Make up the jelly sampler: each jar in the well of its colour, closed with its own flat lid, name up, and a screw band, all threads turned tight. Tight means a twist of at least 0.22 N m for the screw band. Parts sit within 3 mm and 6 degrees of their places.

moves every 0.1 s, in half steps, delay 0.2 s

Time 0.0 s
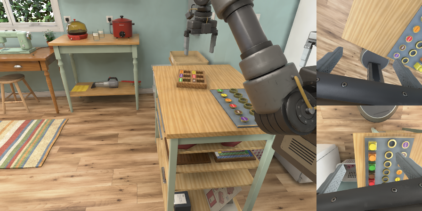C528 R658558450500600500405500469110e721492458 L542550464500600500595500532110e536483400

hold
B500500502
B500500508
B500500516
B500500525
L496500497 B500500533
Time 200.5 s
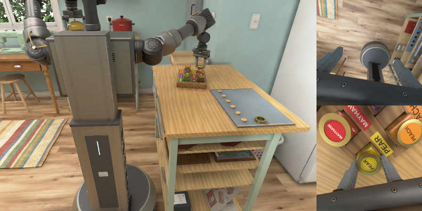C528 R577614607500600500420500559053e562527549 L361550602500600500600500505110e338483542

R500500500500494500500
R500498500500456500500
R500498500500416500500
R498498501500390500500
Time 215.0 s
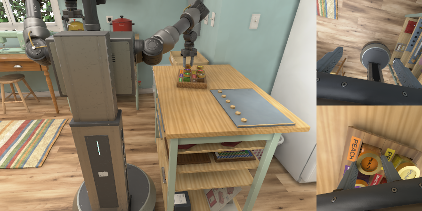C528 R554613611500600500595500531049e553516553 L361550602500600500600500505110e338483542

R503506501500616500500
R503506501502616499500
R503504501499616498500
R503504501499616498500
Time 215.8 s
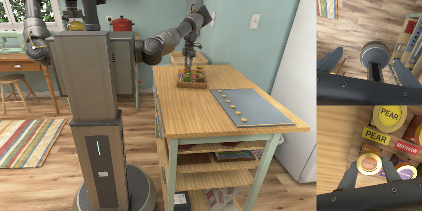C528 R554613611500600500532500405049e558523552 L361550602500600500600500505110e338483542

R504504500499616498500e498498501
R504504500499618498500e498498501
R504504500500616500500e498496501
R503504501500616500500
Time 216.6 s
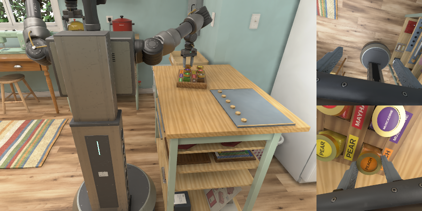C528 R554614611500600500406500467049e558524552 L361550602500600500600500505110e338483542

R502504499500618500500
R502504499500594500500e501502502
R502504499500552500500
hold
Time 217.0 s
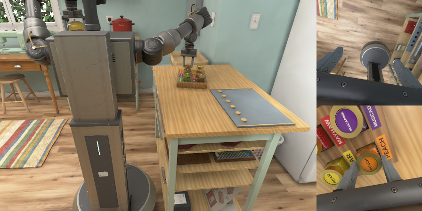C528 R554614611500600500410500543049e558525552 L361550602500600500600500505110e339483542

hold
hold
R502504499500500500510
R502504499500500500509
hold
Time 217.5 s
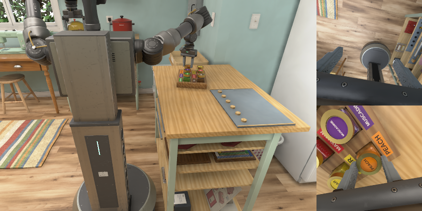C528 R554614611500600500416500554049e558524552 L361550602500600500600500505110e338483542

hold
R500498500500492500500
R497498499500456500500
R497498499500416500500
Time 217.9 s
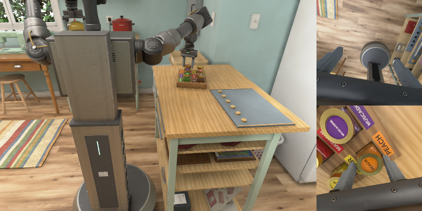C528 R555614611500600500416500555058e558524552 L361550602500600500600500505110e338483542

R499498498500392500500
R500498500500384500500
R497498499500384500500
R497500499500386500500
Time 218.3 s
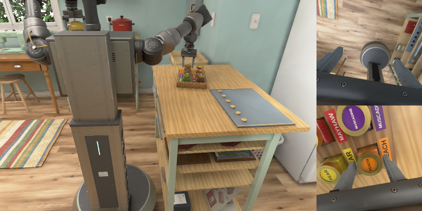C528 R554614611500600500402500521058e557522552 L361550602500600500600500505110e338483542

R497500499500384500500
R500500500500386500500
R500498500500384500500
R500498500500384500500
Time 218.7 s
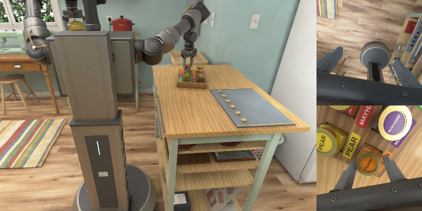C528 R554614611500600500422500438058e554518553 L361550602500600500600500505110e338483542

R500498500500384500500
R500500500500392500479
R500498500500430500500
R500500500500470500500
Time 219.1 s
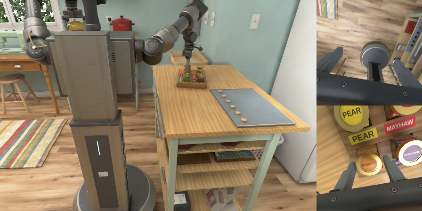C528 R554614611500600500490500401058e550513554 L361550602500600500600500505110e338483542

hold
R500500500500506500500
R500500500500540500500
R500500500500576500500
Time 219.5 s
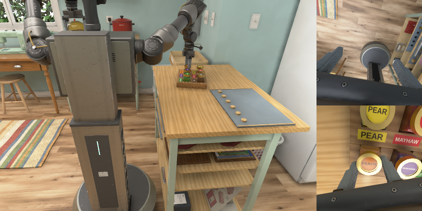C528 R554614611500600500521500402049e549512554 L361550602500600500600500505110e338483542

R500500500500600500500
R502500499500604500500
R502500499500604500500
R502500499500606500500
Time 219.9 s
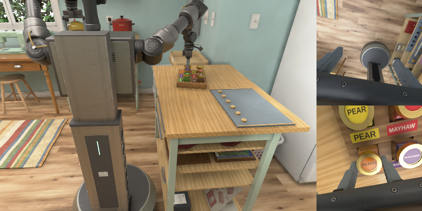C528 R554614611500600500488500401049e551514554 L361550602500600500600500505110e338483542

R500502500499604498500
R500502500499606498500
R500502500500604500500
R502502499502604499500
